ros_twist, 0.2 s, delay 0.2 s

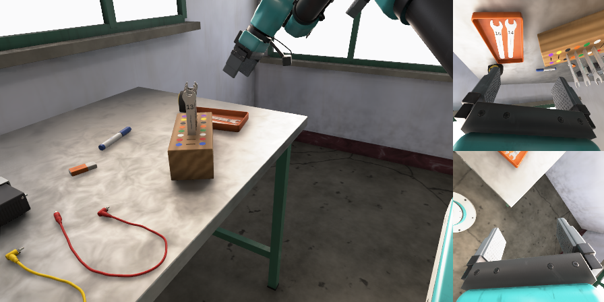R 554 -456 346, 48 21 -85, 83 -42 36, 94. L 712 -158 190, 43 28 -86, -22 95 20, 94. Camera 209 534 393, 55 -69 -47, -79 -61 -2

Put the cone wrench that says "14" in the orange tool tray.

finished: true
